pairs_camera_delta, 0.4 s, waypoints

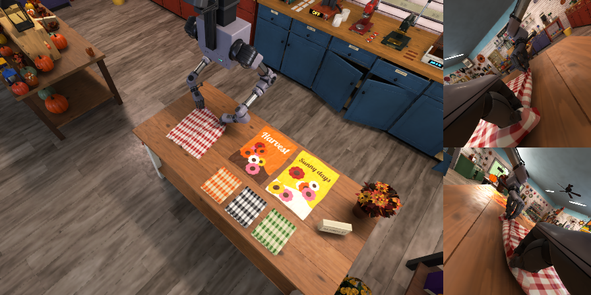R -157 -332 1984, 16 78 61, 43 50 -75, 0, tips 14 43 125, 21 53 126, 5 50 125, -11 47 122, -28 49 109. L 15 -198 1894, -32 41 85, 86 50 9, 0, tips 14 -41 125, 21 -53 126, 5 -55 127, -11 -47 122, -28 -48 110. Base. Camera 1494, 0 -56 -83

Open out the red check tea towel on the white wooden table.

R: position x=-22 y=+6 z=-38 rotation rx=+0.0 ry=-2.0 rz=-2.1 grip=+1 thumb thumb_x=+3 thumb_y=+26 thumb_z=-11 index index_x=-1 index_y=-17 index_z=-7 middle middle_x=+0 middle_y=-6 middle_z=-3 ring ring_x=-1 ring_y=+0 ring_z=+0 little little_x=-1 little_y=+1 little_z=+0 | L: position x=-15 y=+3 z=-34 rotation rx=-0.3 ry=-1.0 rz=-2.1 thumb thumb_x=+4 thumb_y=-23 thumb_z=-10 index index_x=-1 index_y=+13 index_z=-5 middle middle_x=+0 middle_y=+9 middle_z=-4 ring ring_x=+0 ring_y=+0 ring_z=+0 little little_x=+0 little_y=-1 little_z=+0 | base forward=+0 left=+0 turn_left=+0.0
